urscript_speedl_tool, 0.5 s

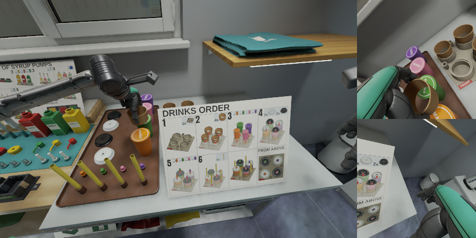R 370 248 182, 0 100 0, 68 0 74, 96, tips 15 -12 123, 21 106 124, 4 106 125, -13 107 122, -28 104 102. L -171 297 396, -1 100 0, 15 0 -99, 66, tips 15 -6 124, 24 -88 125, 6 -87 126, -10 -41 62, -21 -39 56. Base. Camera 483, -3 64 77, 100 4 0

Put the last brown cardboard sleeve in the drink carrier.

speedl(in_tool([0.000, 0.000, 0.000, 0.00, 0.00, 0.00]), a=5) # right
rq_move(0) # right
set_thumb([0.000, 0.000, 0.000]) # right
set_index([0.000, 0.000, 0.000]) # right
set_middle([0.000, 0.000, 0.000]) # right
set_ring([0.000, 0.000, 0.000]) # right
set_little([0.000, 0.000, 0.000]) # right
speedl(in_tool([0.098, -0.063, 0.003, -0.01, 0.00, 0.68]), a=5) # left
rq_move(90) # left
set_thumb([0.000, 0.000, 0.000]) # left
set_index([0.000, 0.000, 0.000]) # left
set_middle([0.000, 0.000, 0.000]) # left
set_ring([0.000, 0.000, 0.000]) # left
set_little([0.000, 0.000, 0.000]) # left
set_base([0.000, 0.000, 0.000])
